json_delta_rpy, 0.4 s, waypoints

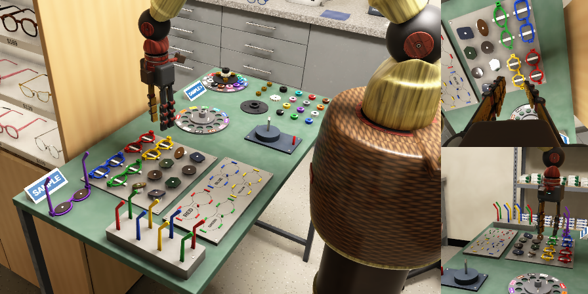R 632 -163 112, -1 0 -100, 78 -62 -1, 45. Base. Camera 378 920 754, 6 -83 -55, -100 -9 3

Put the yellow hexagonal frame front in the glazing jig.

{"arm": {"position": {"x": 11.3, "y": 9.0, "z": -68.4}, "rotation": {"roll": 0.3, "pitch": -0.5, "yaw": 13.8}}}
